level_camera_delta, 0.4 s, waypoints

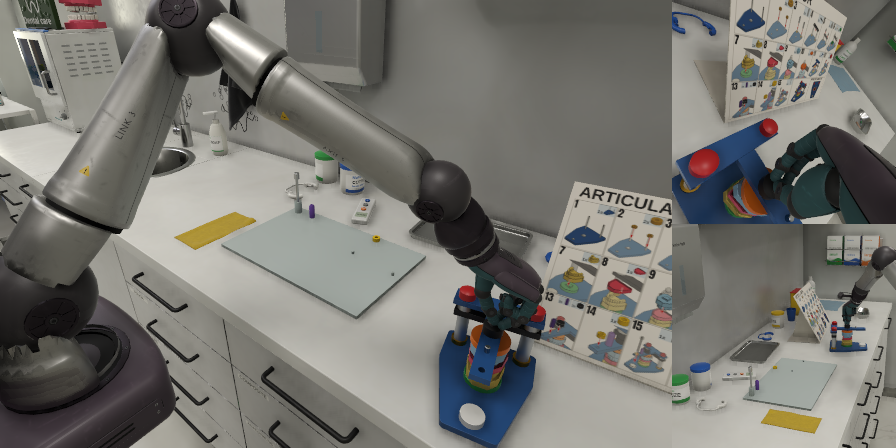R 234 405 454, 0 100 1, 100 1 -5, 0, tips 15 43 122, 23 52 124, 6 54 124, -10 40 61, -21 39 55. Base. Camera 549, 0 48 88, 100 1 0

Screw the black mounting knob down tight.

R499504500498580500500t501498501i500502501m500501501r500501500l500501500 B500500500
